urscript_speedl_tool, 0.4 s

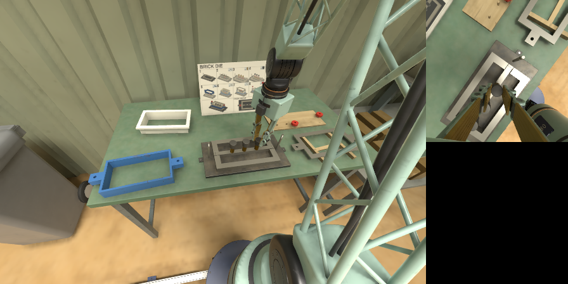R 215 536 505, 0 100 0, 59 0 -81, 32. Base. Head -11 48. Camera 648, 0 74 67, 100 0 0

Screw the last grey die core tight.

speedl(in_tool([0.000, 0.000, 0.000, -0.01, 0.01, 1.54]), a=5)
rq_move(224)
set_base([0.000, 0.000, 0.000])
set_head([0.00, 0.00])
